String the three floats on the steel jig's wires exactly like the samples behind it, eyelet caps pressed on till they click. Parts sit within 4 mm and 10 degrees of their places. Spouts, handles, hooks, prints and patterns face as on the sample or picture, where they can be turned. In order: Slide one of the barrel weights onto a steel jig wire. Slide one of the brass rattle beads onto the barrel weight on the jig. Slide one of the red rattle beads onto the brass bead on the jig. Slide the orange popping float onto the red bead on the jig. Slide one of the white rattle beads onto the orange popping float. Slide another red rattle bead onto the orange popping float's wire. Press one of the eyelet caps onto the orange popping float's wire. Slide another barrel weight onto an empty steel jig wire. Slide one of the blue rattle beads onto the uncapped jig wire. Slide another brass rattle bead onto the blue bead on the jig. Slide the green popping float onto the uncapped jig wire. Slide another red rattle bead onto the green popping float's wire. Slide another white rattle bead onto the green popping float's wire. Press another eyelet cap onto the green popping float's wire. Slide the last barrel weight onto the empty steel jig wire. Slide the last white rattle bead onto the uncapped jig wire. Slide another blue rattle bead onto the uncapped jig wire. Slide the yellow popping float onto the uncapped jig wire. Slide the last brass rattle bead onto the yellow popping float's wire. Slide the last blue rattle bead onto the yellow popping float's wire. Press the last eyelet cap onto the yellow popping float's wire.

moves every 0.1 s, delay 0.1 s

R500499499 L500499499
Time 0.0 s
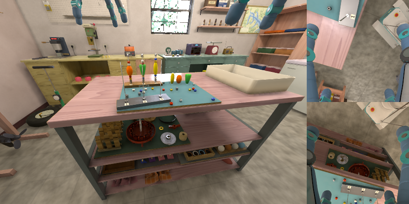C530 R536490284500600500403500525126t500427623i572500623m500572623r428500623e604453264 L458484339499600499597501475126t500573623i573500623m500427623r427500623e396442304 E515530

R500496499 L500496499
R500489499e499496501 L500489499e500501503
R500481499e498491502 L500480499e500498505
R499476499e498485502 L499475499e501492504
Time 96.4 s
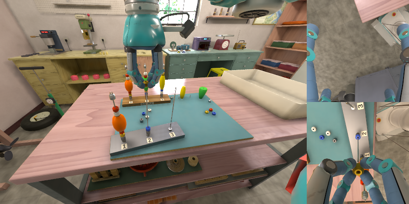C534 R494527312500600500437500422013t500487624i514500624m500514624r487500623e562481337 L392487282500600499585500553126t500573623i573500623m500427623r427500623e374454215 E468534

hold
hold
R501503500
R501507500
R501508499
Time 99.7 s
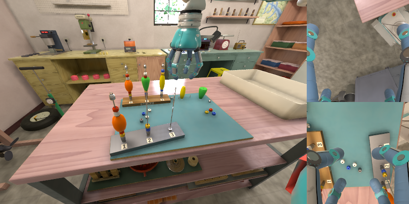C534 R527532343500600500437500422056t500466623i534500623m500535623r465500623e598476329 L392487282500600499585500553126t500573623i573500623m500427623r427500623e374454215 E468534

R538518535
R537519534
R536520533
R537521533
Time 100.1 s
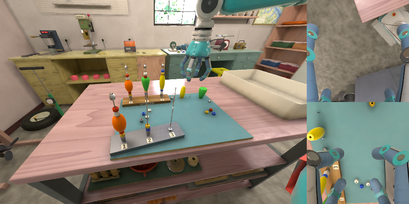C534 R541540357500600500437500422056t500466623i535500623m500535623r465500623e605476325 L392487282500600499585500553126t500573623i573500623m500427623r427500623e374454215 E468534

R537523533
R536524532e503505498
R535525531500500500500
R532525530
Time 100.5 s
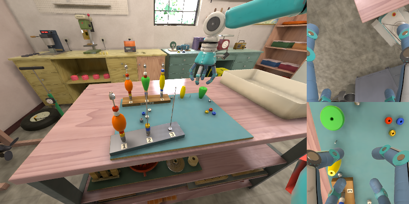C534 R559552373500600500437500422056t500466623i535500623m500535623r465500623e608479323 L392487282500600499585501553126t500573623i573500623m500427623r427500623e374454215 E468534

R529525526
R522520519
R515514512
R507506506
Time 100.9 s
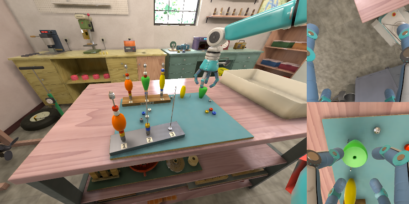C534 R569561382500600500437499422056t500466623i535500623m500535623r465500623e605484324 L392486282500600499585500553126t500573623i573500623m500427623r427500623e374454215 E468534

hold
hold
hold
R500506499t500504500i496500500m500496500r505500500
R500513498t500505500i495500500m500495500
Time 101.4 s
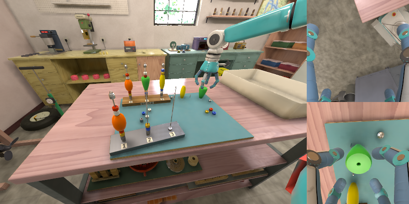C534 R569561383500600500437500422056t500466623i534500623m500535623r465500623e605484324 L392486282500600499585501553126t500573623i573500623m500427623r427500623e374454215 E468534

R500515498t500505500i495500500r505500500
R501513499t500505500i495500500m500495500r505500500
R500510499t500505500i495500500m500495500r505500500
R500507499t500505500i495500500m500495500r505500500
